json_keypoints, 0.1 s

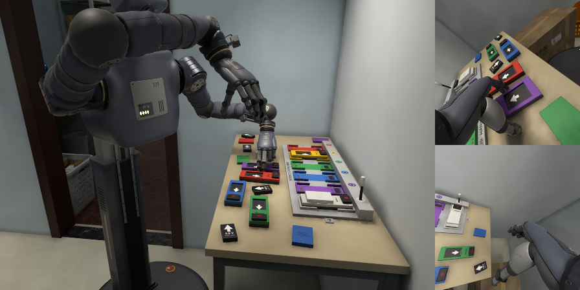R 439 32 1159, 0 0 -100, 100 0 0, 96, tips 15 -12 123, 21 106 124, 4 106 125, -13 107 122, -28 104 102. L 281 412 843, 0 0 -100, -49 87 0, 84, tips 15 3 124, 24 -96 125, 6 -96 125, -10 -40 66, -21 -39 60. Base. Camera 861 -589 1346, -59 73 -34, 78 63 -1
{"right": {"points": [439.4, 32.1, 1278.7, 381.4, 32.1, 1158.8, 497.4, 32.2, 1158.7], "thumb": [14.9, -12.0, 123.1], "index": [21.1, 105.6, 124.2], "middle": [3.9, 106.3, 125.3], "ring": [-12.5, 106.7, 121.6], "little": [-28.1, 104.3, 102.2]}, "left": {"points": [280.6, 412.7, 963.1, 255.4, 457.8, 842.9, 306.0, 366.9, 843.2], "thumb": [14.9, 2.7, 124.4], "index": [23.7, -96.3, 125.4], "middle": [6.3, -96.5, 125.2], "ring": [-9.8, -40.1, 66.1], "little": [-21.3, -39.1, 59.8]}, "base": [0.0, 0.0, 0.000]}

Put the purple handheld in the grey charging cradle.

{"left": {"points": [280.7, 412.8, 961.4, 257.5, 454.4, 841.3, 304.2, 370.5, 841.6], "thumb": [14.9, -1.9, 124.4], "index": [23.7, -91.8, 125.4], "middle": [6.3, -91.9, 125.2], "ring": [-9.8, -40.1, 66.2], "little": [-20.9, -39.0, 59.8]}}
